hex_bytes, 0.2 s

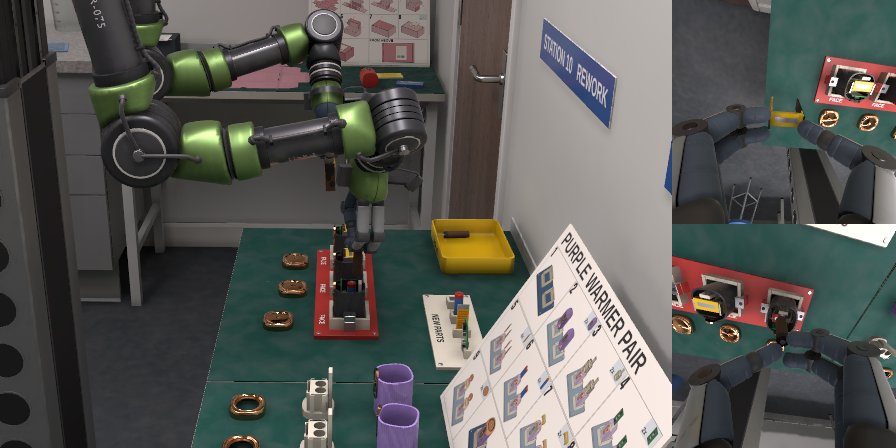R 36 569 1269, -14 99 0, 30 4 -95, 1, tips 0 -10 130, 12 11 132, -12 5 129. L -5 551 1625, 5 100 -3, 4 -3 -100, 26, tips 0 22 129, 12 -21 131, -12 -21 131. Base. Camera 706, 1 39 92, 100 -1 0

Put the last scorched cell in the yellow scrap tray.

9A56E878C8B985F919FFF800800800800800800800800800800800800800800800E89800800800800800800800800800800800800
